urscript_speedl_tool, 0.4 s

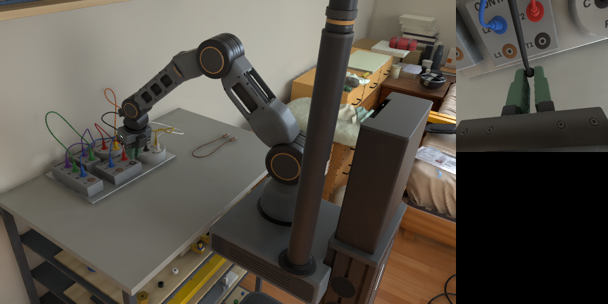R -292 659 1105, -19 97 15, 69 2 73, 10. Base. Camera 772, 2 50 86, 100 -4 0

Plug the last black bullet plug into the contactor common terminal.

speedl(in_tool([0.052, 0.043, 0.050, -0.01, 0.30, -0.10]), a=5)
rq_move(255)
set_base([0.000, 0.000, 0.000])
